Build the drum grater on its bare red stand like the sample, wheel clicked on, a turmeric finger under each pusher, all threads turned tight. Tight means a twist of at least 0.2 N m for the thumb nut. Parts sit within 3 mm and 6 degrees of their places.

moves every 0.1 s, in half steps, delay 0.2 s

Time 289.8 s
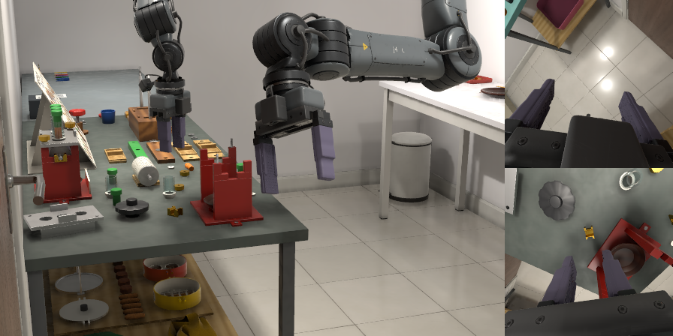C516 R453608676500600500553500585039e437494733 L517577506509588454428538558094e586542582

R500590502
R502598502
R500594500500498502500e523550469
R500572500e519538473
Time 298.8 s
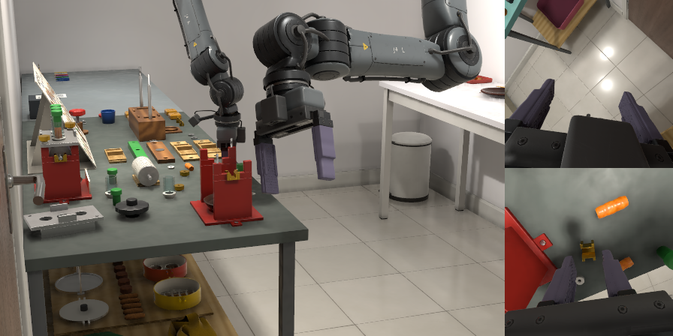C516 R484636723500600500504500600039e453509765 L517577506509588454428538558094e586542582

hold
R500500500
R500504500500504500500
R502510500500508500500
R502520498500508500500
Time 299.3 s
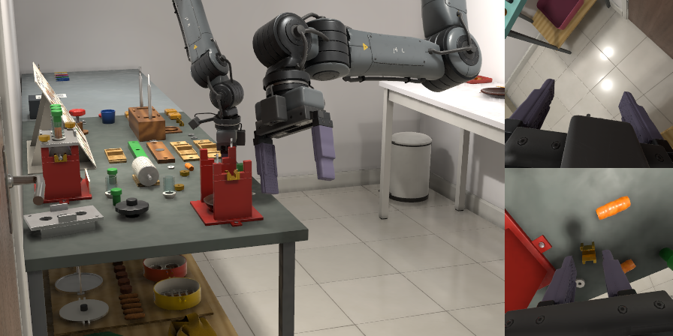C516 R484637723500600500505500600039e453509765 L517577506509588454428538558094e586542582

R502530500500506500500
R502534500500504500500
R500530500
R500520500
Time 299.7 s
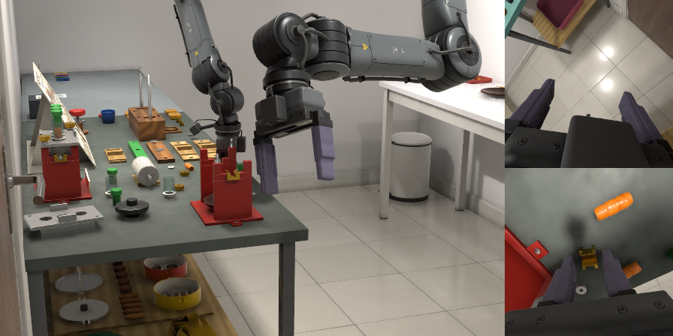C516 R484642723500600500510500600039e454512763 L517577506509588454428538558094e586542582

hold
R500502500
R500500500500500500462
hold
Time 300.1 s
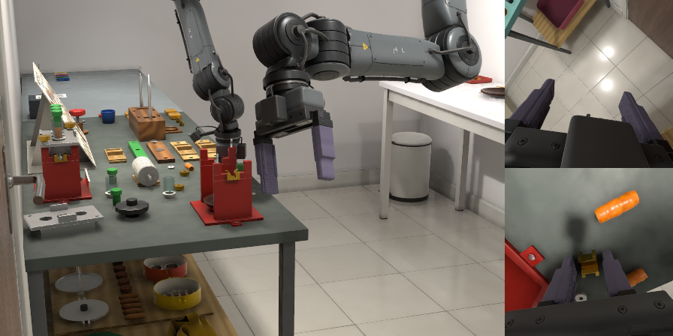C516 R484646723500600500510500599039e455515761 L517577506509588454428538558094e586542582

hold
hold
hold
hold
hold
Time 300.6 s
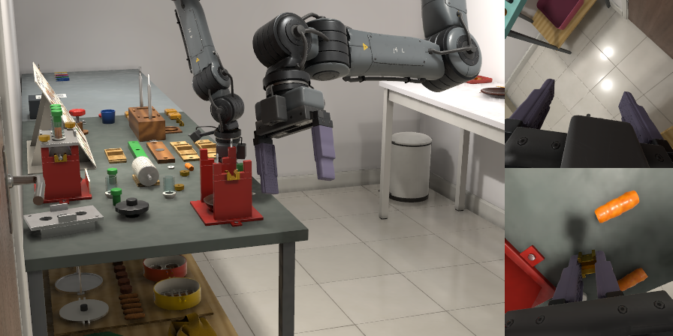C516 R484646722500600500510500599022e455515761 L517577506509588454428538558094e586542582

hold
R500476500500498500500
R500446500500494500500
R498414502500488500500e483444535
R500392500500486500500e483430543
R500378500500484500500e492426550
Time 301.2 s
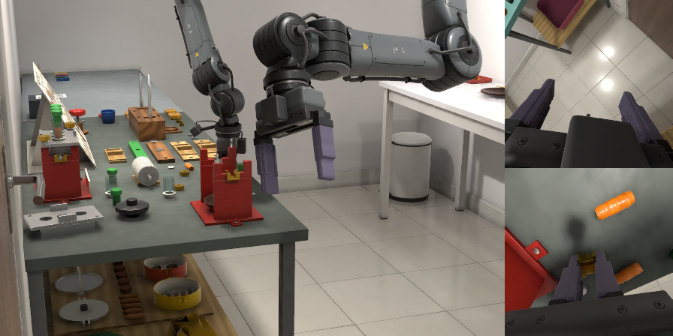C516 R484640722500600500508500600022e454512764 L517577506509588454428538558094e586542582

R500376498500482500500e498428548
R495382482500482500500
R491396460500482500500
R484432424502482500500
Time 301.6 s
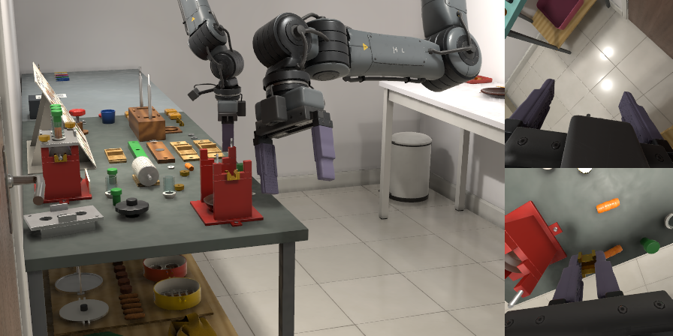C516 R484615722500600500496500600022e452496774 L517577506509588454428538558094e586542582

R477472397502482500500
R477522403502480500500
R486558430500482500500e479538413
R495564466500486500500
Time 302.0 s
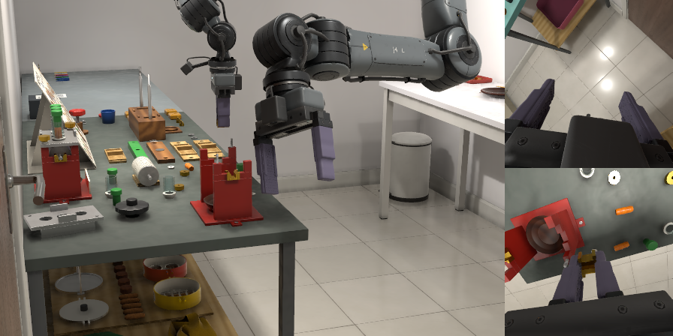C516 R481599708500600500483500598022e445494764 L517577506509588454428538558094e586542582

R498552490500490500500
R500528500
R500508502
hold
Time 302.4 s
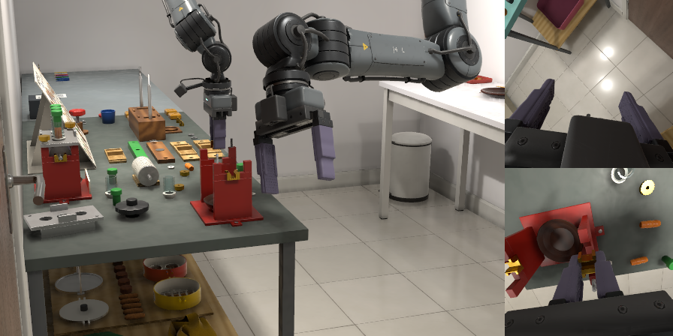C516 R479611698500600501472499596022e443501751 L517577506509588454428538558094e586542582

hold
R500500500
R502504500
R502508500498502500500
R502510500
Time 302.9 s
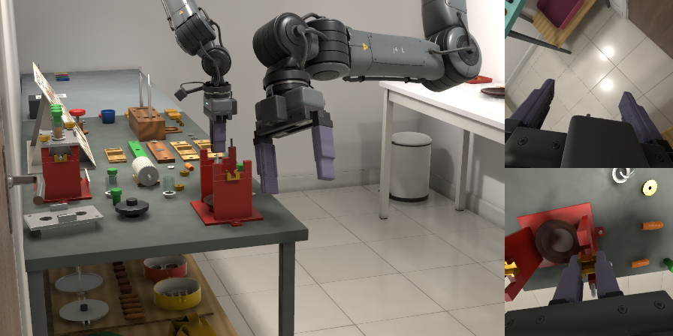C516 R479613698500600500471500596022e443502751 L517577506509588454428538558094e586542582

R500510500
R500510500
R500512500
R500512500
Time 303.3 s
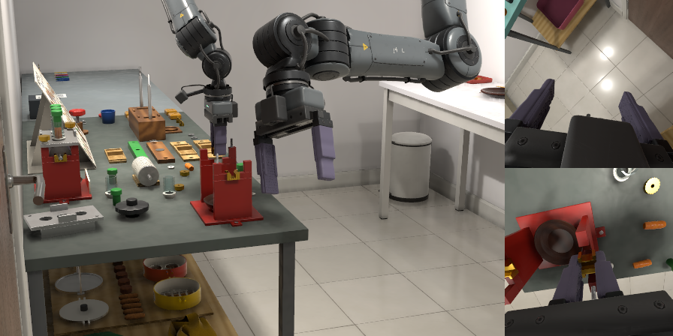C516 R479615698500600499472501596022e444503751 L517577506509588454428538558094e586542582

R500510500
R500510500
R500514500
R500500500
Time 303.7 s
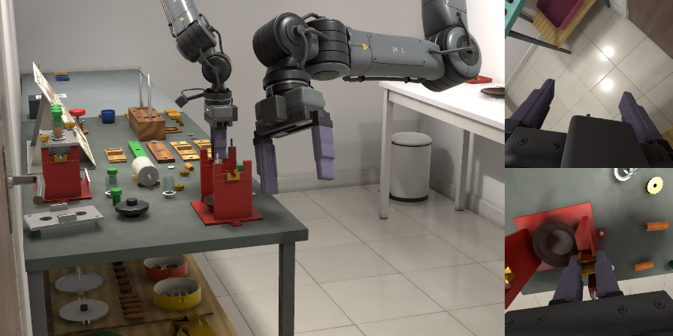C516 R479617698500600500472500596022e444504751 L517577506509588454428538558094e586542582

hold
hold
hold
hold
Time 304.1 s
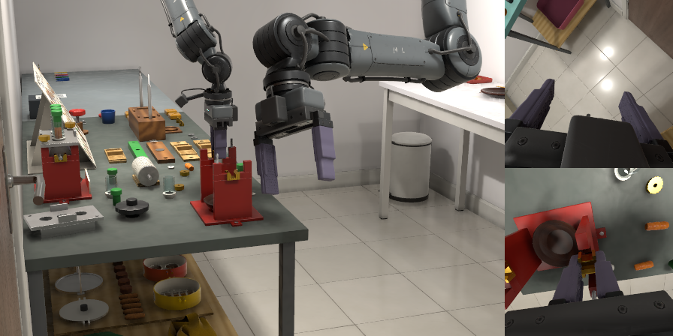C516 R479617698500600499472501596022e444504751 L517577506509588454428538558094e586542582

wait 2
R498498500
R498500500
R498506500
R500510500
R502510500
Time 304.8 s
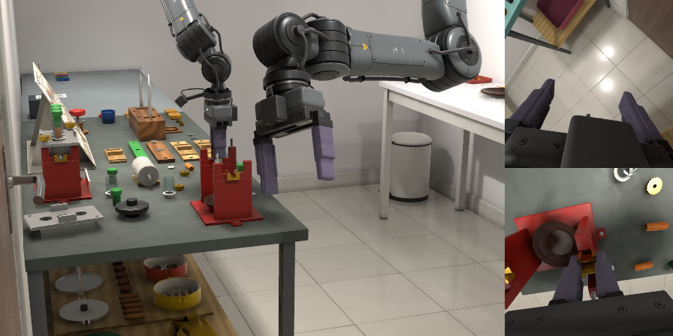C516 R479617698500600499472500596022e444504751 L517577506509588454428538558094e586542582

R502510500
R500512500
R500510500
hold
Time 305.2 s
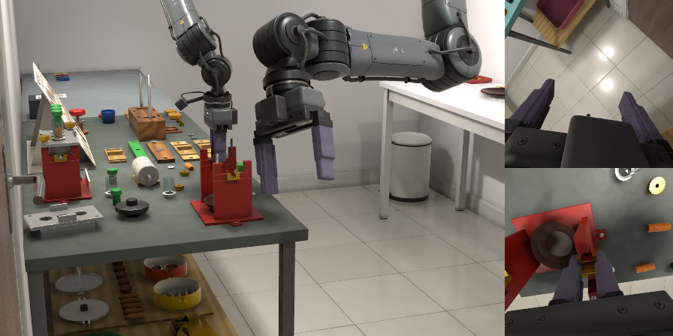C516 R479619698500600500472500596022e444505751 L517577506509588454428538558094e586542582

hold
R500500500500500500511
hold
hold
hold
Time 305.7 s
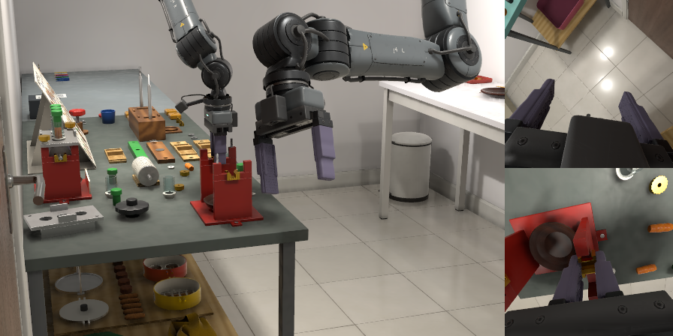C516 R479620698500600499472501596022e445505750 L517577506509588454428538558094e586542582

hold
hold
R500478500500510500500
R498452500500522500540
R496422500500534500540
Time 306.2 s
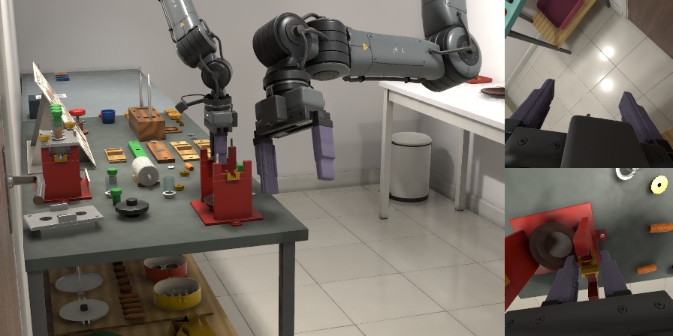C516 R479620698500600499472500596033e445505750 L517577506509588454428538558094e586542582

R494408506500544500540
R477434521500550500540e497456540
R457474539502552500537e508464554
R438512556502554498500e520472569
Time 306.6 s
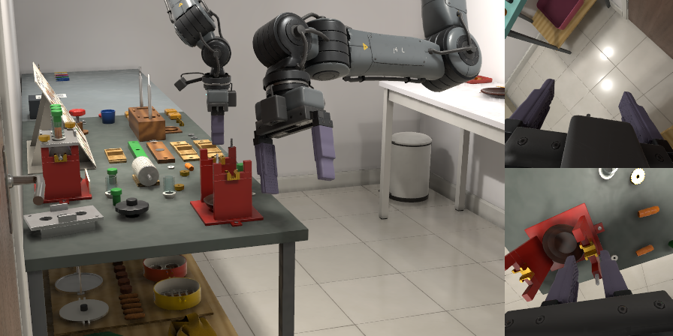C516 R479605699500600499496501600040e444499756 L517577506509588454428538558094e586542582

R426536568500554498500e528476571
R418546575500552500500
R418546575500552500500
R418546573500552500500
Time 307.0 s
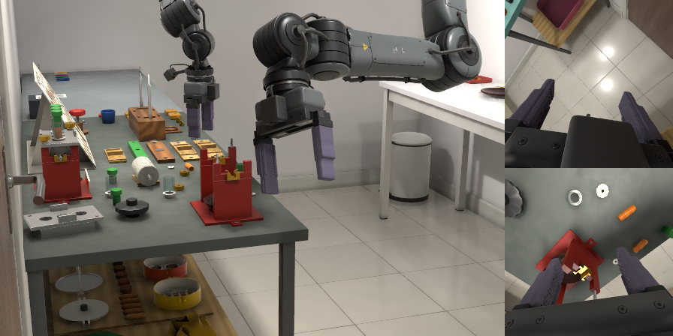C516 R466605710500600500536500593077e447492769 L517577506509588454428538558094e586542582

R418546575500552500500
R418546573500554502500
R420546573500554502500
R424544570500550500500
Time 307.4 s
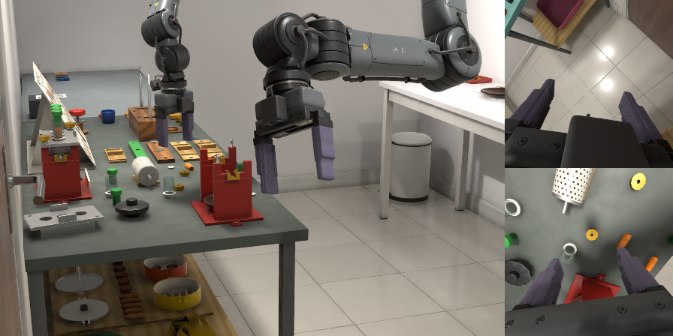C516 R448616726501600500569500572077e452491778 L517577506509588454428538558094e586542582

R428540564500546500500
R444532550500536500500e494512486
R463520533500524500500
R480508515
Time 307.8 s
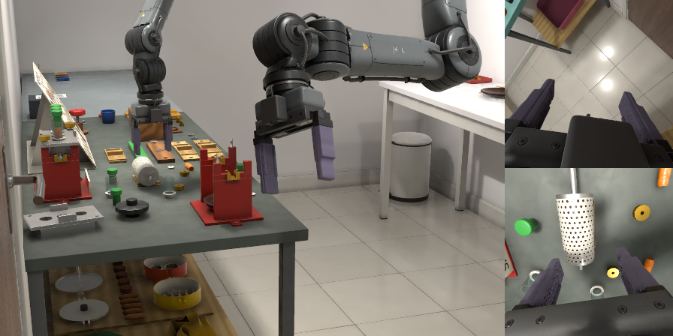C516 R431625742500600500592500540077e453494778 L517577506509588454428538558094e586542582

hold
R502502500502500502500
hold
R500500500500500500500
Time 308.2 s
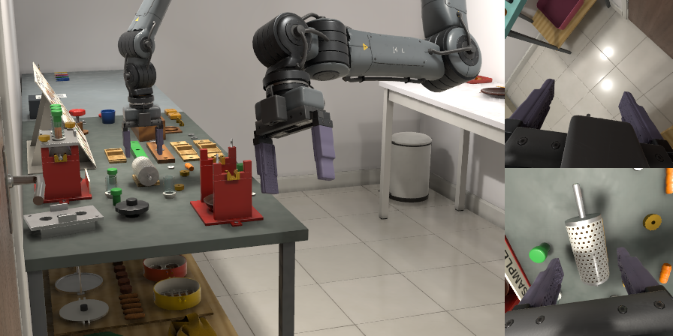C516 R426628746501600499595500530077e453495776 L517577506509588454428538558094e586542582

hold
hold
R500516500
R500532500
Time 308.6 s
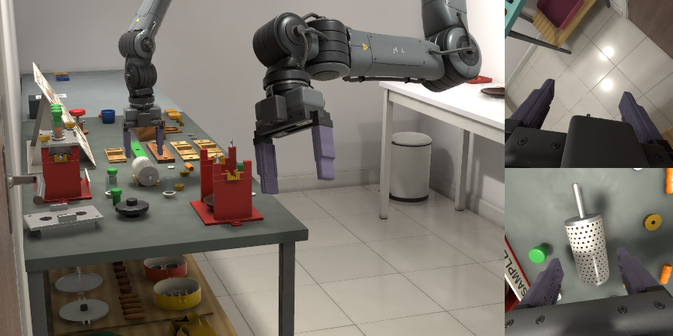C516 R426628746500600500595500530077e453495776 L517577506509588454428538558094e586542582

R504542498
R502544498500498500500
R502542498
R500534498
